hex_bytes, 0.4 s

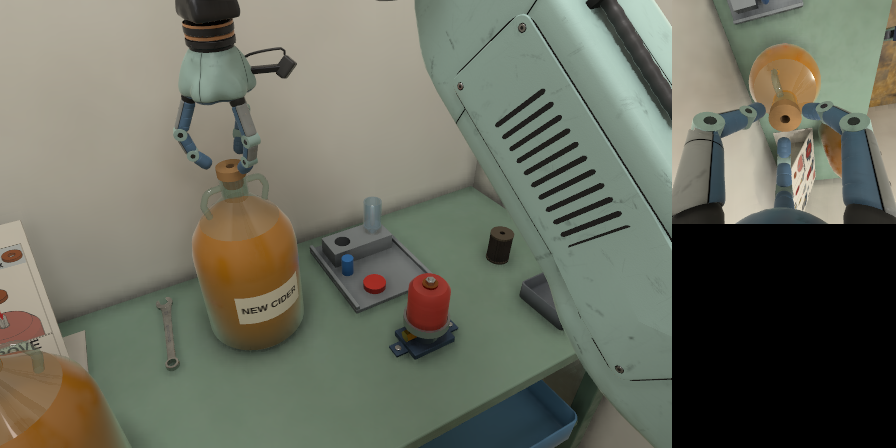R -159 303 592, -2 100 0, -24 0 -97, 48, tips 0 -32 146, 27 16 146, -28 16 146. Base. Camera 622, -2 58 81, 100 3 0

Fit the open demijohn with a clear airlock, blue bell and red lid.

8DE6AF636800800800ADC8007CF81A85182881D7BA82C81D800800800
